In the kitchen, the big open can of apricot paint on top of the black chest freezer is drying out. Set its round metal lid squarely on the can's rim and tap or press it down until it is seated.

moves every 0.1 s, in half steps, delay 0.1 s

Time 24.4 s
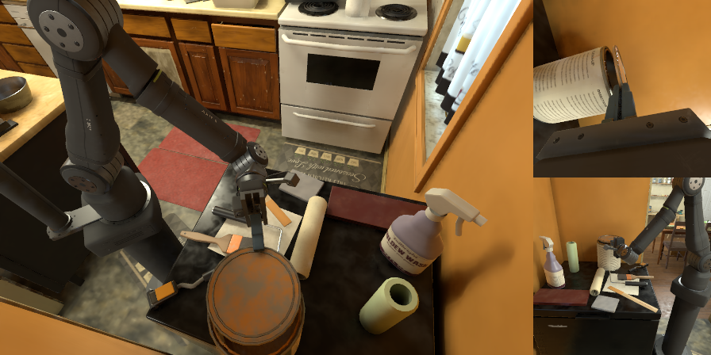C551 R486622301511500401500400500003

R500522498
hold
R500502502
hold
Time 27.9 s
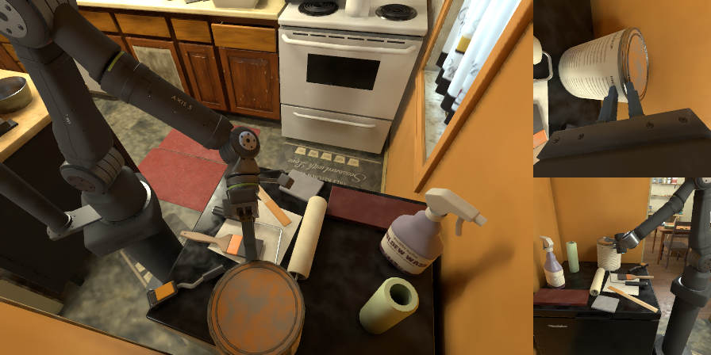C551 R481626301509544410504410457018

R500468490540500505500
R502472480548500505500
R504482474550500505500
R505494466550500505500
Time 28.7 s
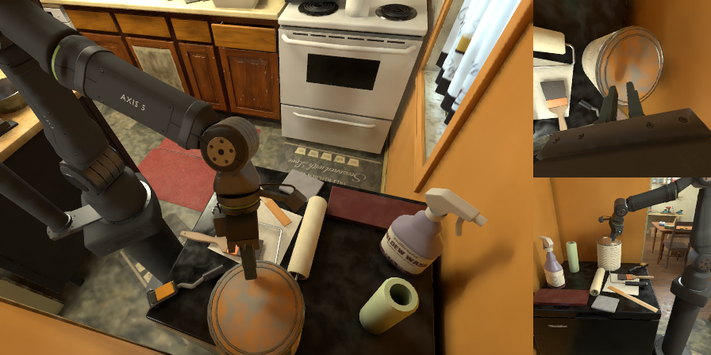C551 R482620290504589454509454412018

R505504458550500505500
R505506460548500503500
R503512466540500503500
R502522478524500502500
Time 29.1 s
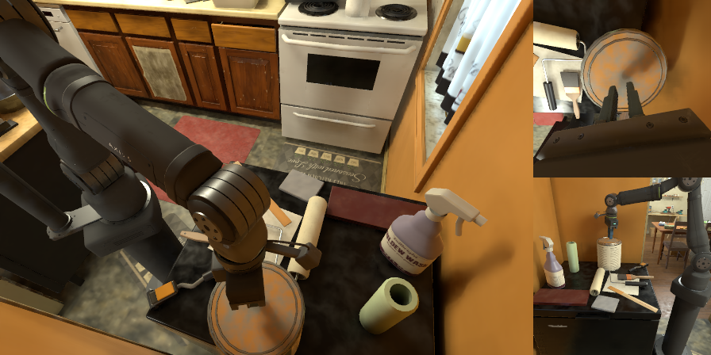C551 R484621280501600493510493401018

R500528494
R500526500
R500522500500500500500
R500522500
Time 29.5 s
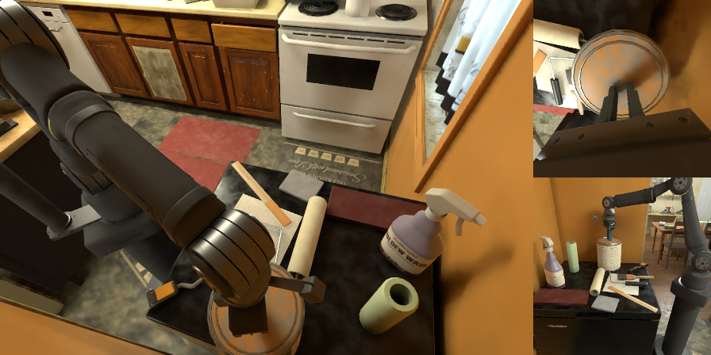C551 R484626278500600500511500401018

R502528500
R502530500
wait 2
R502508500500500500540
R502482502500500500540
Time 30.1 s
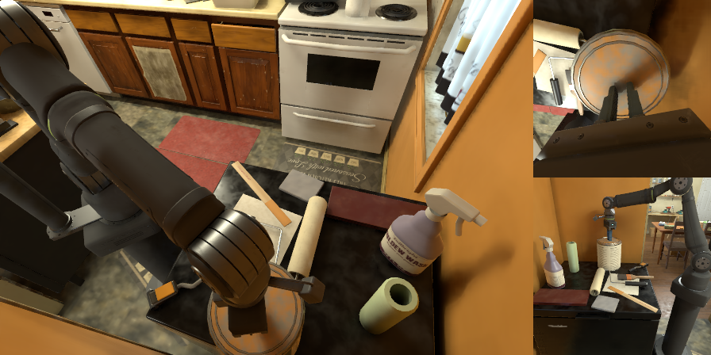C551 R483626278500600500511500401018

R502442506500500500540
R500410512500500500540
R498402524500500500540
R495408532500500500540
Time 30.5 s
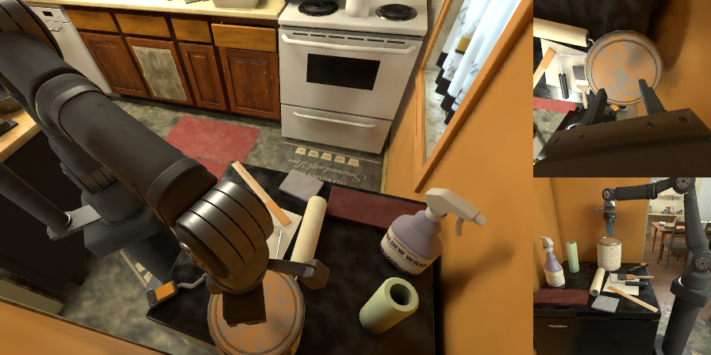C551 R484609281500600500511500401058

R498430528500500500540
R498456518500500500540
R500480510500500500531
R500492504
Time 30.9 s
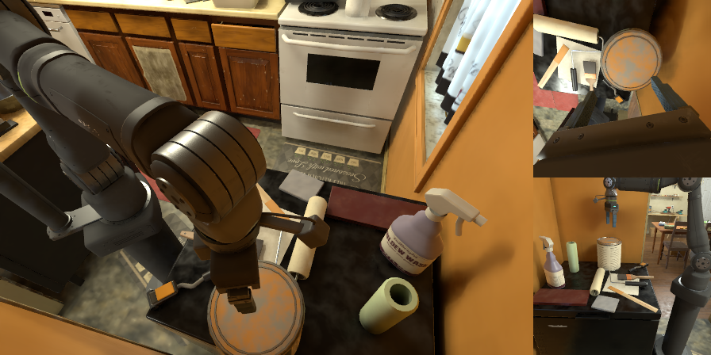C551 R483598285500600500511500401098

hold
hold
hold
hold
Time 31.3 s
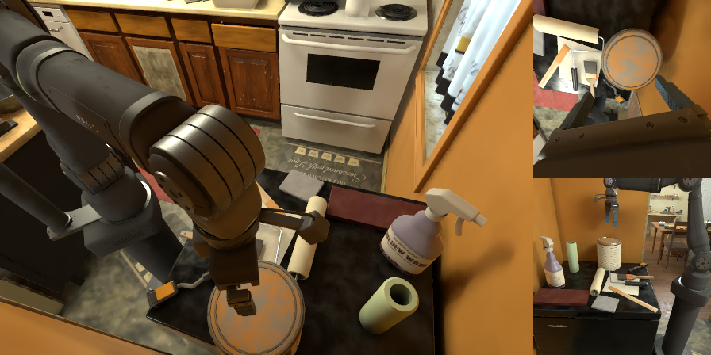C551 R483598286500600500511500401110

hold
hold
hold
hold
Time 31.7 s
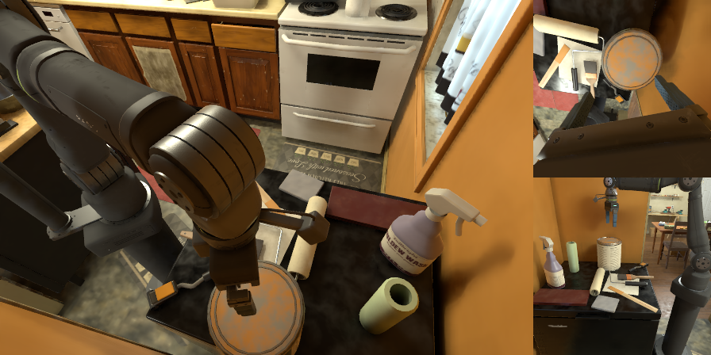C551 R483598286500600500511500401110

hold
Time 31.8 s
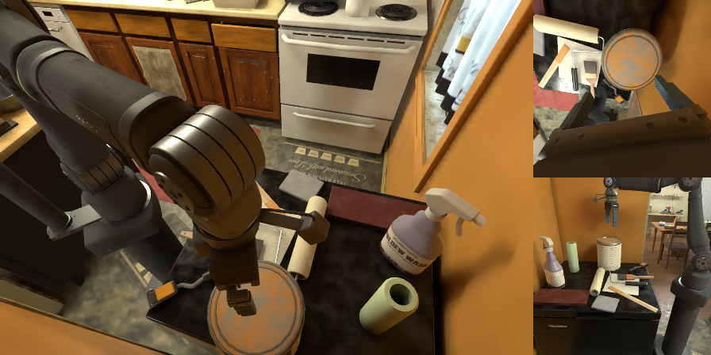C551 R483598286500600500511500401110

hold
hold
hold
hold
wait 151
done
